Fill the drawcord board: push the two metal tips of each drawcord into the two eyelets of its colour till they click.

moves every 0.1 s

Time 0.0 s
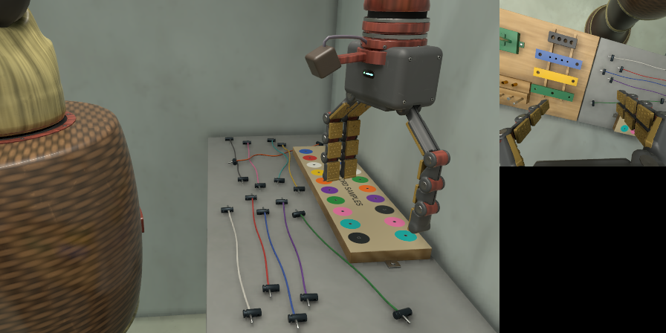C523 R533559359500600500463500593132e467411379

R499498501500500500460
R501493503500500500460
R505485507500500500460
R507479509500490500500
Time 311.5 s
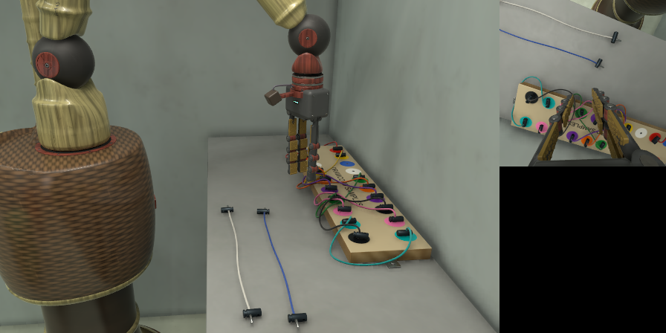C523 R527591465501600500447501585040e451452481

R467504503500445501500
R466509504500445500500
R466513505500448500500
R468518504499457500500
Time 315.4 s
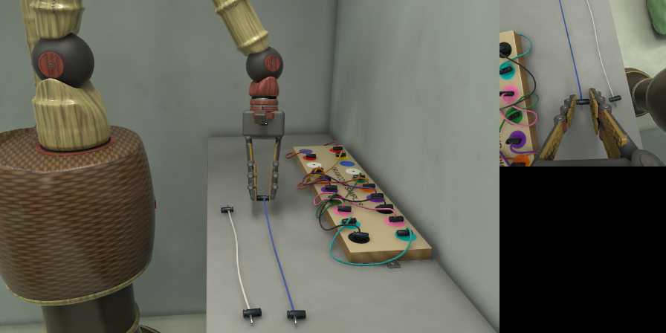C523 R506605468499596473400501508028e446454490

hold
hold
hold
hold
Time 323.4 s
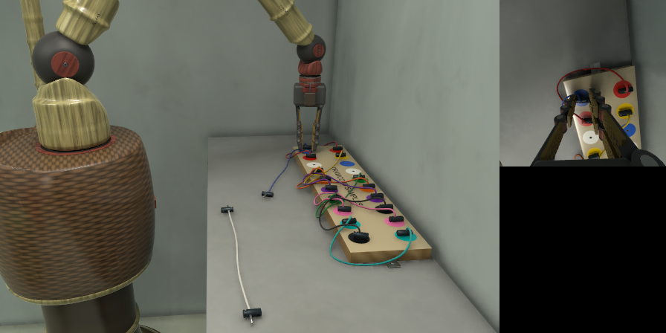C523 R544608557501600500600499490027e471470526

R498501499500500501507
hold
R498499499
R499489502
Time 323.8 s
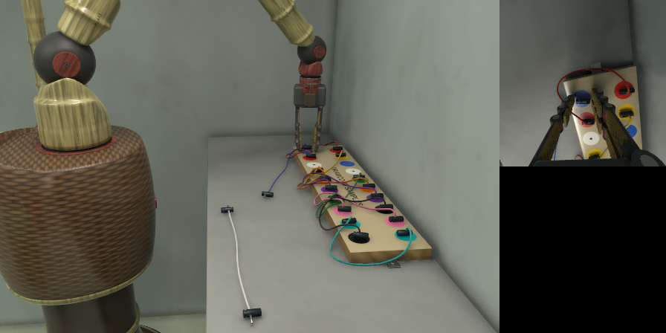C523 R544609558500600500600500490037e471470526

R498481504
R498483504
hold
hold
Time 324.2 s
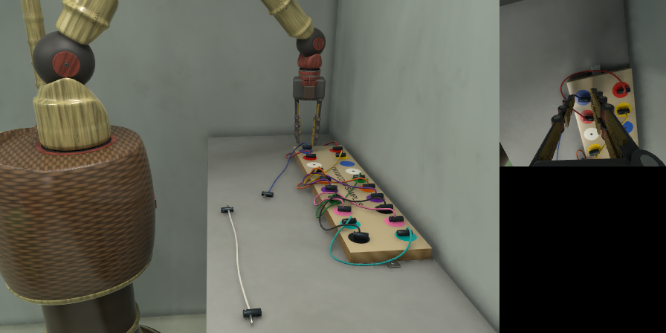C523 R543604559500600500600500490034e469468526

R501499499500500500479
hold
hold
hold
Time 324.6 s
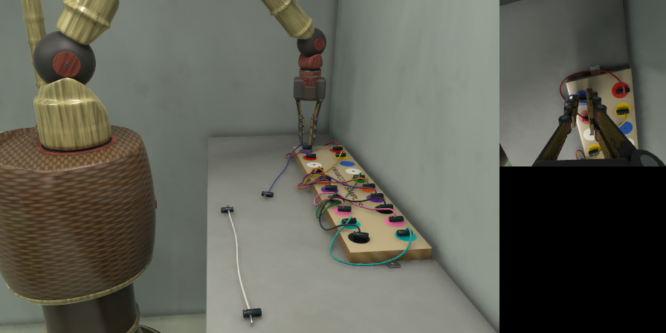C523 R544604559500600500600500490013e469468526

hold
hold
R499499498
R499504498
R498509498
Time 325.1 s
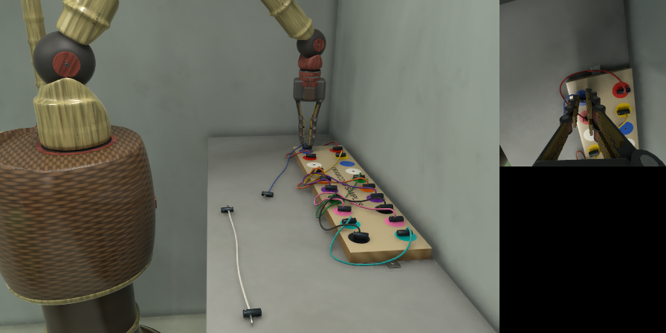C523 R544605559500600500600500490013e469468526

R497511498
R496511498
R495515497
R494517497
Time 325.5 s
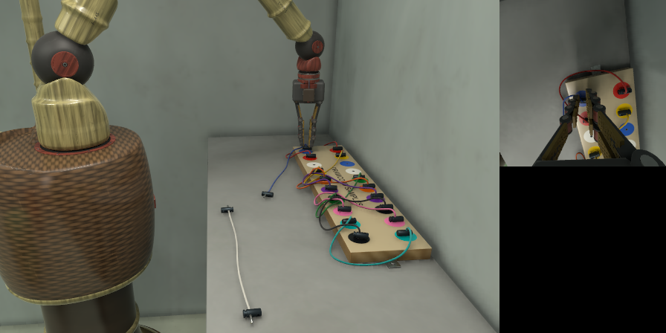C523 R544606559502600500600498490013e470469526

R494517497
R494516497500500502500
hold
hold
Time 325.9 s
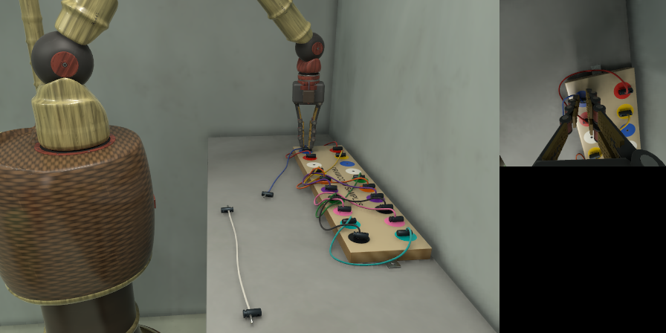C523 R544607559501600499599498490013e470470527

hold
R494511498
R496505498
R498498499501500502526
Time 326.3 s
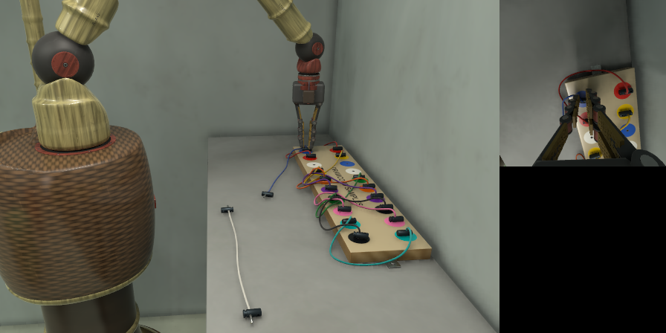C523 R544607559501600499600499490013e470470527

R498489499
R497478496
R491465484500501500500
R485460469500503500500
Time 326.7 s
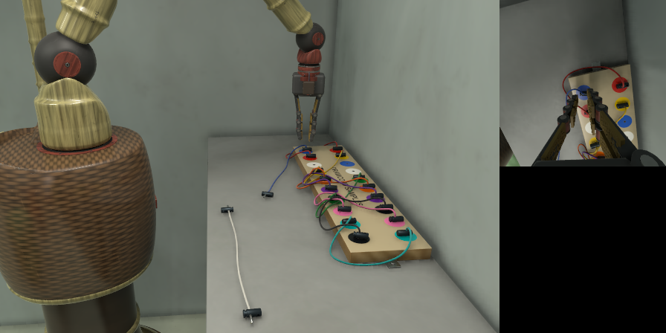C523 R541598556500600500599500489023e466465524

R477467451500505500500
R472479440500506500500
R469490433500506501500
R469495433500507501500
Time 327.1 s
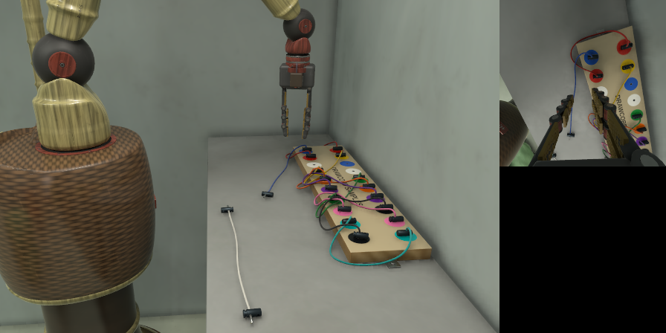C523 R530591532501600501598499481039e455452512

R468500432499507501500
R468503433499507501500
R469509435499506501500
R472515439499506500500
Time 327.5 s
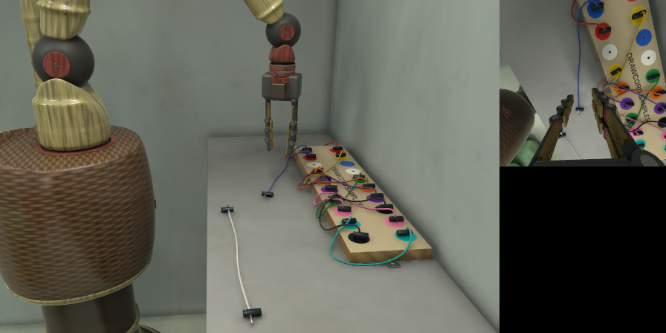C523 R517593506500600501596500472039e447447499

R476522450499504500500
R482524463499503500500
R489520477
R493513486
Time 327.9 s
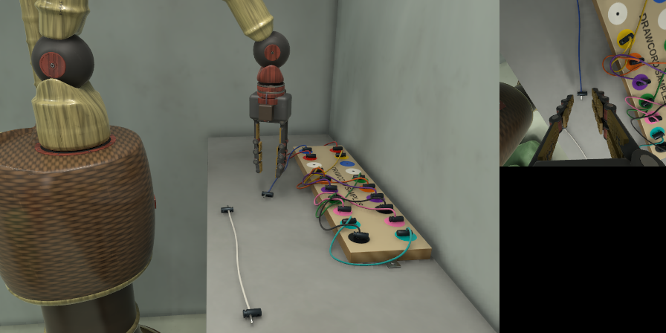C523 R511602493500600501595500469039e448448493

R496505494
R497501498
hold
hold
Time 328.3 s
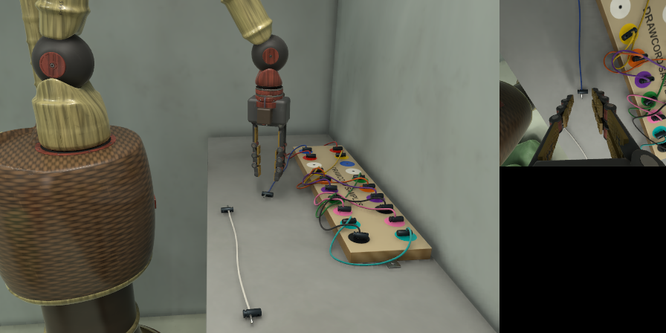C523 R510603492500600500595500469039e449449492

hold
hold
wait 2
R501511504494499502500
R502522508489498503500
